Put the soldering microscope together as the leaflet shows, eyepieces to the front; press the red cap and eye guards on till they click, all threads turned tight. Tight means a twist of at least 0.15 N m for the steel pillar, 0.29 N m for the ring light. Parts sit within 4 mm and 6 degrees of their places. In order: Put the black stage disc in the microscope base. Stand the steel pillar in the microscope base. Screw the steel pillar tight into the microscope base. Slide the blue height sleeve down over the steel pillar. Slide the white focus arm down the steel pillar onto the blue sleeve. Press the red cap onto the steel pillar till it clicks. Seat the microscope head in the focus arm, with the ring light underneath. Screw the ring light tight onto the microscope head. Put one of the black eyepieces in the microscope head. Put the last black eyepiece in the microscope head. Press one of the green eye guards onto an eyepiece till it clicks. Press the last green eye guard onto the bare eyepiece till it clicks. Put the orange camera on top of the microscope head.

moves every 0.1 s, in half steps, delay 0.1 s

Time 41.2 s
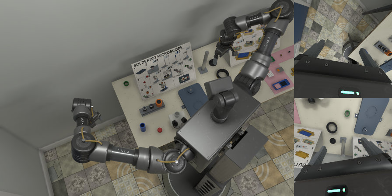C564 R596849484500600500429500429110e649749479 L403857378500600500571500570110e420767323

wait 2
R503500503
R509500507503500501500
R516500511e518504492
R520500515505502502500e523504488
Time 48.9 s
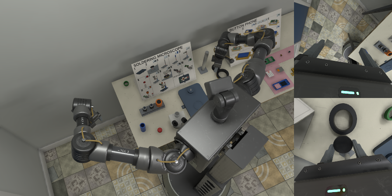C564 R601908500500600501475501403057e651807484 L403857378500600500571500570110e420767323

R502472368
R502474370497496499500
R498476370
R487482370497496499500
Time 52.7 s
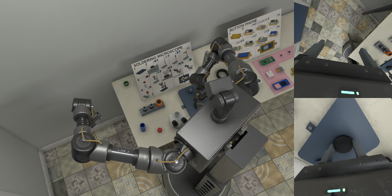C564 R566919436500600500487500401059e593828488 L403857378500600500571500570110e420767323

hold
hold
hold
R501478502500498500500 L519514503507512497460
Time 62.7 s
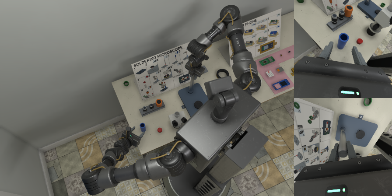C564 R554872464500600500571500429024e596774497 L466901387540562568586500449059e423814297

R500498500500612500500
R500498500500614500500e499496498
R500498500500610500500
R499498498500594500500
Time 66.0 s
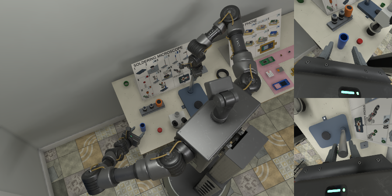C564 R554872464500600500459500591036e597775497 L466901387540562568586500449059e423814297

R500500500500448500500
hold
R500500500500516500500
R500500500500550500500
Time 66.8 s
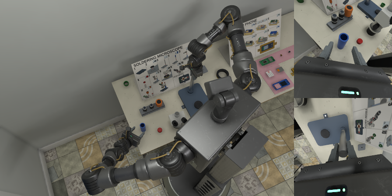C564 R554872464499600500466500594025e597775497 L466901387540562568586500449059e423814297

R500500500500620500500
R500500500500620500500e495498498
R500500500500618500500
R500500500500618500500
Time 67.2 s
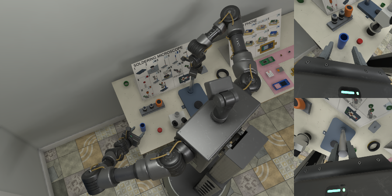C564 R554872464500600500545500589025e597775497 L466901387540562568586500449059e423814297

R500500500500620500500e501498502
R500500500500620500500
R499500498500620500500
R499500498500618500500e500502500
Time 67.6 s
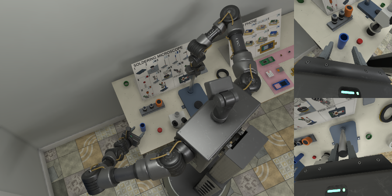C564 R554872464500600501596500529025e596774497 L466901387540562568586500449059e423814297

R499500498498618501500
R499500498498620501500e502496499
R499500498500620500500
R499500498500618500500
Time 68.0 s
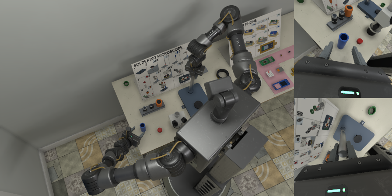C564 R554872464500600500586500450025e596775497 L466901387540562568586500449059e423814296

R499500498499618503500
R499500498501618502500e505498502
R499500498500620500500
R500500500501616502500
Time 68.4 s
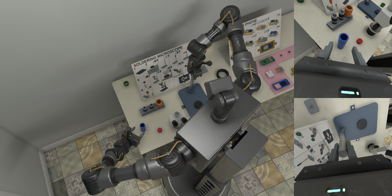C564 R554872464500600500523500403025e596775497 L466901387540562568586499449059e423814297

R500500500501598502500
R498500501501576502500e499498498
R498500501501544502500
hold
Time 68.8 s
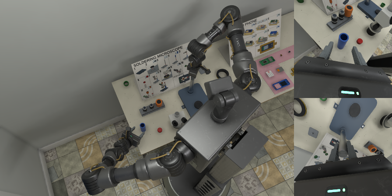C564 R554872464500600500457500410025e597775497 L466901387540562568586500449059e423814297

hold
hold
R500500500501498502511
R500500500501492502500
R500500500501470502500
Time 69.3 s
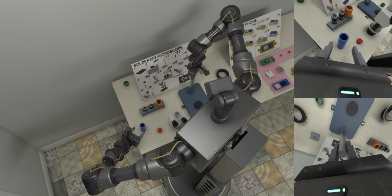C564 R554872464500600500450500413025e597775497 L466901387540562568586500449059e423814296

R500500500500442500500
R500500500500410500500
R500500500500386500500e495498498
R500500500500374500500
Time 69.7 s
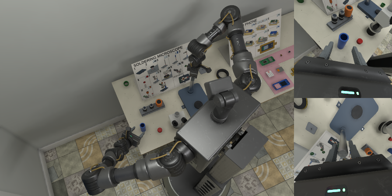C564 R554872464500600500484500401036e597775497 L466901387540562568586500449059e423814296

R500500500500372500500
R500500500500372500500e501498502
R500500500500372500500
R500500500501372502500
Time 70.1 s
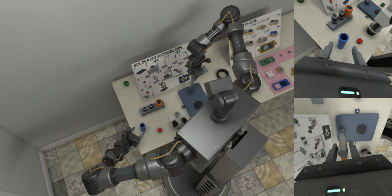C564 R554872464500600500565499424036e597775497 L466901387540562568586499449059e423814297

R502500499500370500500e500500500
R500500500500370500500
R500500500500370500500
R500500500501372502500e499496498
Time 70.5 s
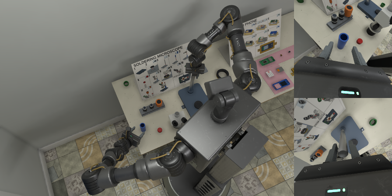C564 R554872464500600500600500502036e596775497 L466901387540562568586500449059e423814297

R500500500501370502500
R500500500500370500500
R500500500500370500500
R500500500500372500500e500498500
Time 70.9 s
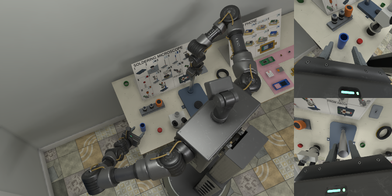C564 R554872464500600500561500579036e597775497 L466901387540562568586500449059e423814297

R500500500501372502500
R500498500501372502500
R502498499500376500500
R500500500502392499500e496496500
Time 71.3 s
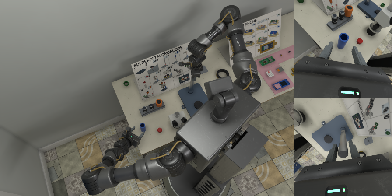C564 R554872464499600500478500598036e597775497 L466901387540562568586499449059e423814297

R500500500500416500477
R500500500500450500500
R500500500
R500500500500516500500
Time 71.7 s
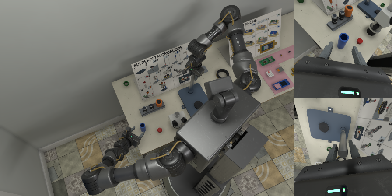C564 R554872464499600500427500569036e597775497 L466901387540562568586500449059e423814297

R500500500500548500500
R500500500500582500500
R500500500500604500500e497496499
R500500500500616500500
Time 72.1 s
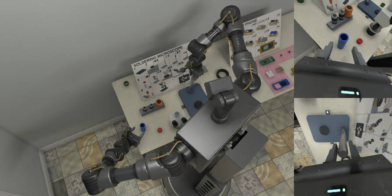C564 R554872464500600500449500586029e597775497 L466901387540562568586500449059e423814297

R500500500500618500500
R500500500500618500500
R500500500500618500500e498496501
R500500500500618500500
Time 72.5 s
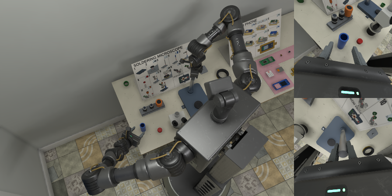C564 R554872464500600500526500597024e597775497 L466901387540562568586499449059e423814296

R500500500500618500500
R500500500500620500500e500500500
R499500498500618500500
R499500498500618500500
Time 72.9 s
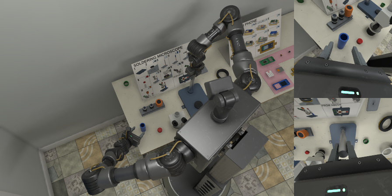C564 R554872464500600500588500547024e596775497 L466901387540562568586499449059e423814297

R499500498500620500500e501496502
R499500498500618500500
R499500498500618500500
R499500498498620501500
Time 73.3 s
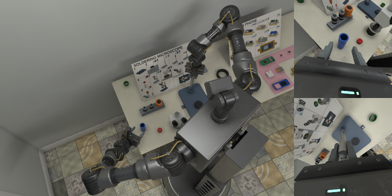C564 R554872464500600500595500469024e596775497 L466901387540562568586500449059e423814297

R499500498498618501500e504498500
R499500498500620500500
R499500498500618500500
R499500498501618502500
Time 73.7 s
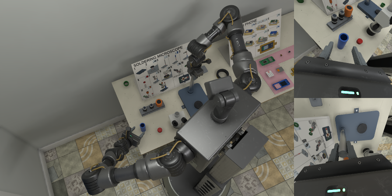C564 R554872464500600500542500409024e596775497 L466901387540562568586500449059e423814297

R499500498501614502500e505498502
R498500501500598500500
R498500501500576500500
R500500500501544502500
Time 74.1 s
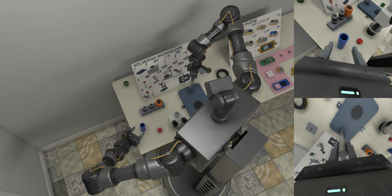C564 R554872464500600500468500405024e596775497 L466901387540562568586500449059e423814297

hold
hold
hold
R498500501501498502512
